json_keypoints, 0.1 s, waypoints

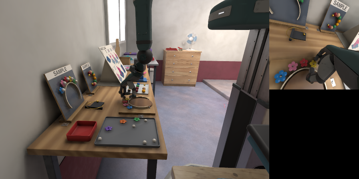R 489 -25 22, -11 31 -94, 83 -50 -26, 18, tips 17 24 106, 17 70 108, 6 44 74. Base. Camera 340 659 327, 15 -93 -34, -99 -17 1
{"arm": {"points": [502.0, -62.3, 135.1, 472.8, -15.8, 26.7, 504.6, -34.8, 16.7], "thumb": [17.1, 23.8, 106.3], "index": [17.0, 70.2, 108.1], "middle": [6.2, 44.0, 74.1]}, "base": [0.0, 0.0, 0.000]}

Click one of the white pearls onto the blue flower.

{"arm": {"points": [502.7, -62.0, 138.0, 473.2, -15.4, 29.7, 505.5, -34.3, 19.6], "thumb": [17.4, 23.6, 106.5], "index": [16.5, 69.4, 108.0], "middle": [6.2, 44.0, 73.6]}, "base": [0.8, 0.0, 0.000]}
